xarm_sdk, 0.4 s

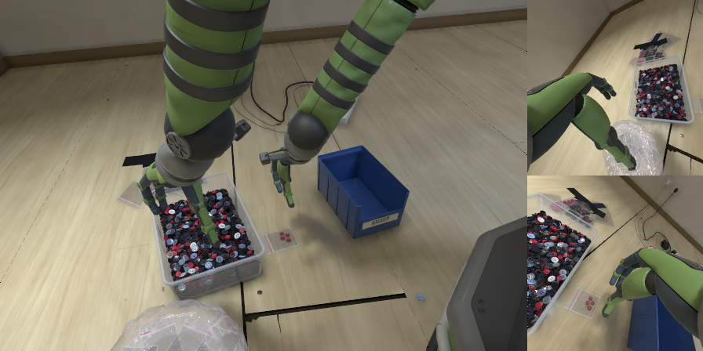R 711 -59 155, -5 2 -100, 83 -56 -6, 44, tips 15 11 146, 23 70 144, 6 71 144. L 700 240 314, 0 0 -100, -100 0 0, 118, tips 15 27 141, 23 -110 144, 6 -110 144. Camera 313 472 738, 52 -59 -62, -78 -63 -6
right.set_servo_cartesian([711.0, -58.8, 155.3, -176.6, 0.5, 56.0])
right.set_gripper_position(318)
right.move_thumb(15.3, 11.3, 146.3)
right.move_index(22.9, 70.3, 143.6)
right.move_middle(6.0, 70.7, 143.6)
left.set_servo_cartesian([699.8, 240.0, 314.1, 179.9, 0.0, -90.0])
left.set_gripper_position(850)
left.move_thumb(15.1, 27.5, 140.9)
left.move_index(23.1, -110.2, 143.8)
left.move_middle(6.1, -110.3, 143.7)

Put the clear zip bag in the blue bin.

right.set_servo_cartesian([714.3, -45.9, 118.9, -176.8, -0.1, 55.9])
right.set_gripper_position(317)
right.move_thumb(15.3, 10.2, 146.2)
right.move_index(22.9, 69.7, 143.7)
right.move_middle(6.0, 70.2, 143.7)
left.set_servo_cartesian([699.9, 239.9, 314.2, 180.0, 0.0, -90.0])
